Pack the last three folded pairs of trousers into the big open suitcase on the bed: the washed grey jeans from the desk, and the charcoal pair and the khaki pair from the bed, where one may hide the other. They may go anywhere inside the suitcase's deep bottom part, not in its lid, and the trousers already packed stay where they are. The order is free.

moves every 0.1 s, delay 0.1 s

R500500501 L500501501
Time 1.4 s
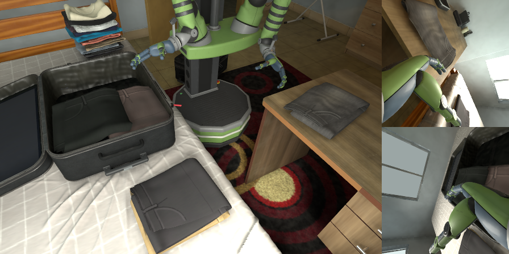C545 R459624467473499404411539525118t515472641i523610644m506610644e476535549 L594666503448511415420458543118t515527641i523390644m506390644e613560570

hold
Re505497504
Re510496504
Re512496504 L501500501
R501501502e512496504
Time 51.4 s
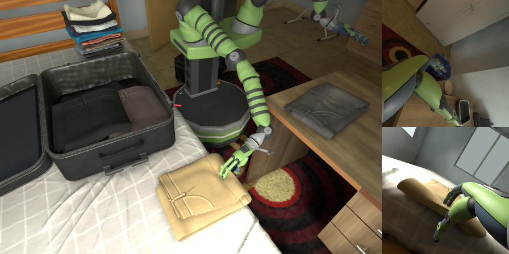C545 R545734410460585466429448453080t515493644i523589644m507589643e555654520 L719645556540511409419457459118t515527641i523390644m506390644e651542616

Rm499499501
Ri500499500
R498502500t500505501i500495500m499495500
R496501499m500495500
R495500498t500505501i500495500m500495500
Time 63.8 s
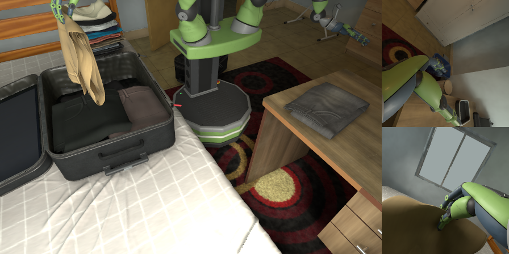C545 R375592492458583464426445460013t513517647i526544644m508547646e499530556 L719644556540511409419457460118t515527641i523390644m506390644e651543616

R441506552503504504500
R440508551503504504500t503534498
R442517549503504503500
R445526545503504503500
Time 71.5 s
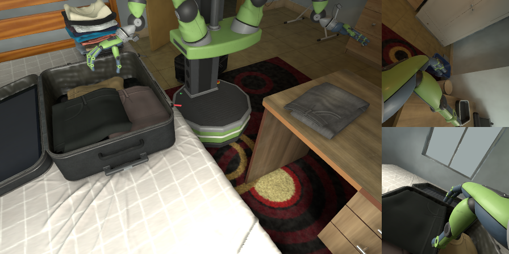C545 R408650491472591468419460457098t515484643i523597644m506597644e460532569 L719644556540511409419457459118t515527641i523390644m506390644e651543616

R553491446496497497500
R556492449496497496500
R560493453496497496500
R562495457497497496500
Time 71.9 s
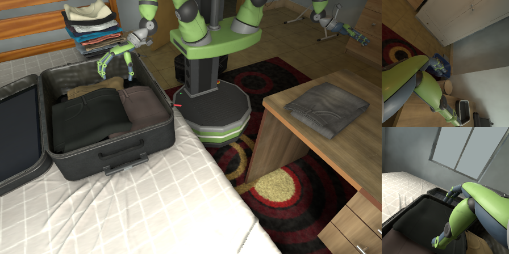C545 R431646468478590462419462456098t515484643i523597644m506597644e468532560 L719644556540511409419457459118t515527641i523390644m506390644e651543616

R565496461497497495500
R567497465498498494500e530501482
R569498469498498494500
R572499472499497494500
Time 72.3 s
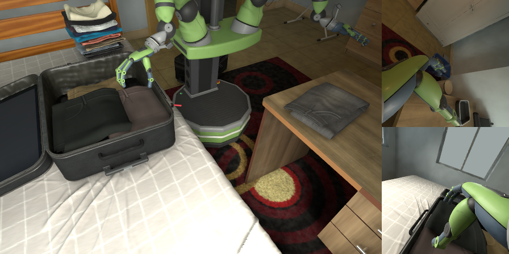C545 R453645456484590460418465455098t515484643i523597644m506597644e479533552 L719644556540511409419457459118t515527641i523390644m506390644e651543616

R572500475499497494500
R573500477499497493500
R573501480500498493500
R574502482501498494500
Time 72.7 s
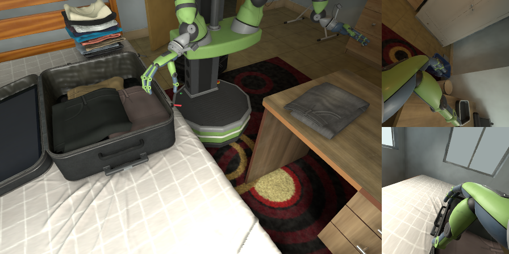C545 R480645446493590458417471453098t515484643i523597644m506597644e491535546 L719644556540511409419457459118t515527641i523390644m506390644e651543616

R575503485501498495500
R576503487502498495500
R576504490503498495500
R576504492503498495500
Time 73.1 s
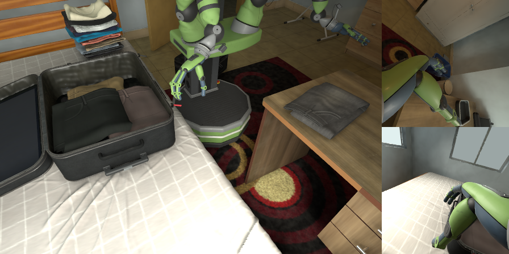C545 R508645440499592460416478450098t515484643i523597644m506597644e504538541 L719644556540511409419457459118t515527641i523390644m506390644e651543616

R576505495504497495500
R576506497505498496500
R577506500505498497500e536515491
R577507503506498497500e537517492
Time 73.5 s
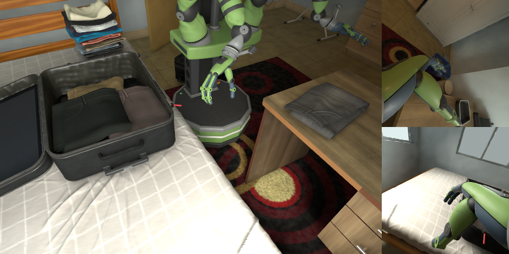C545 R537647439505594465416485447098t515484643i523597644m506597644e517543537 L719644556540511409419457459118t515527641i523390644m506390644e651542616

R577507506507498497500
R575508508507498497500
R576509510508498498500
R575509511508498498500
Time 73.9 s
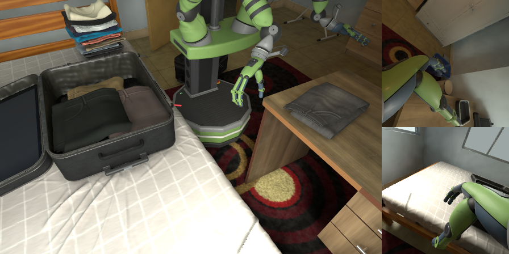C545 R569650442509596475417493444098t515484643i523597644m506597644e530551533 L719644556540511409419457459118t515527641i523390644m506390644e651543616

R575509512508498498500
R575509513508498498500e541534493
R575510513509498498500e545541493
R575510513509498498500
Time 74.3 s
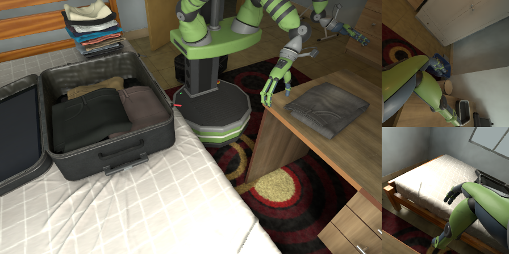C545 R594653446511598484418500442098t515484643i523597644m506597644e545564530 L719644556540511409419457459118t515527641i523390644m506390644e651542616

R569511512508499499500
R564511512507499499500
R553520512505499498500
R542531513503499498500
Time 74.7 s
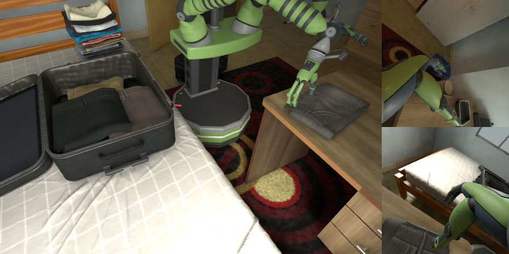C545 R620657451512599495419507442098t515484643i523597644m506597644e561585529 L719645556540511409419457459118t515527641i523390644m506390644e651542616

R528536512
R517531510
R508520506
hold
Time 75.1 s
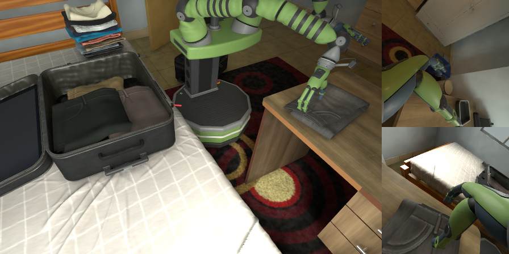C545 R630669455513599497420509441098t515484643i523597644m506597644e567596530 L719645556540511409419457459118t515527641i523390644m506390644e651542616

hold
hold
hold
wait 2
R497500501
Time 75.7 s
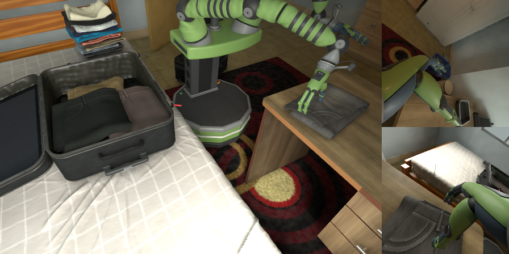C545 R631670455513599497420509441098t515484643i523597644m506597644e567596530 L719645556540511409419457459118t515527641i523390644m506390644e651542616

hold
hold
hold
R499509501498500503500
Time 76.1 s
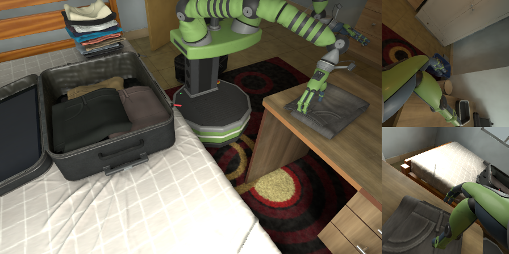C545 R630670455513599497420509441098t515484643i523597644m506597644e567595530 L719645556540511409419457460118t515527641i523390644m506390644e651542616

R499517501497501505500
R499525502496501506500
R499526502497501504500
R499525502498500502500
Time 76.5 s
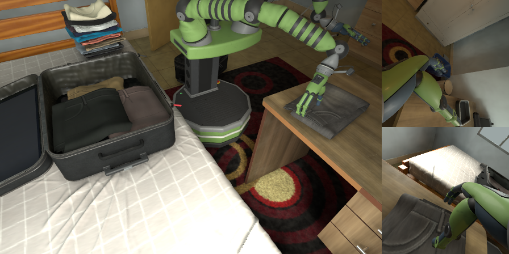C545 R630677456507599493419501442098t515484643i523597644m506597644e570603531 L719645556540511409419457459118t515527641i523390644m506390644e651542616

R498521500
R492514496
R486507491e495494496
R478504486501500499500e489485493
